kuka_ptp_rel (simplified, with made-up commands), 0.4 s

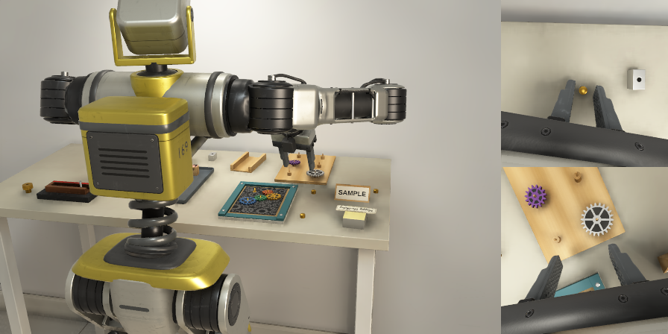R joints 80 47 -93 110 -122 78 80, 485 -194 864, 37 -8 -93, -21 -98 0, 66. L joints 72 33 -80 68 66 -62 -155, 631 205 840, 41 -9 -91, -21 -98 0, 27. Torso joints 384. Base. Camera -914 -451 1387, 90 26 -35, 26 -96 -3

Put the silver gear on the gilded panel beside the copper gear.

R: PTP_REL {A1 0.12, A2 1.84, A3 1.08, A4 -10.49, A5 4.73, A6 -8.18, A7 -19.55}
